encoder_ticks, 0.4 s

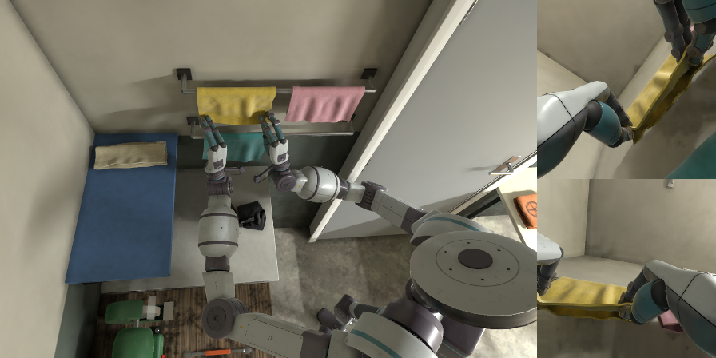R joints 53 25 -40 106 -107 -58 99, 756 -136 1371, 83 -30 48, -45 15 88, 0, tips 20 46 154, 33 60 154, 6 63 155. L joints 76 25 -62 80 -108 -59 152, 883 9 1368, 82 -34 46, 43 -18 -89, 0, tips 20 -44 154, 27 -64 155, 6 -61 154. Torso joints 525. Base. Camera 329 433 2227, 27 -41 -87, -75 -66 8
2649,2336,1597,3252,826,1387,3179,0,20,46,154,33,60,154,6,63,155,2911,2327,1340,2956,818,1372,3781,0,20,-44,154,27,-64,155,6,-61,154,525,0,0,2048

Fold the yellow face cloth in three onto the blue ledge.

2647,2307,1603,3311,858,1420,3092,0,25,76,141,28,43,147,6,52,150,2906,2374,1363,3036,854,1412,3752,0,24,-74,142,29,-43,146,7,-54,150,525,0,0,2048
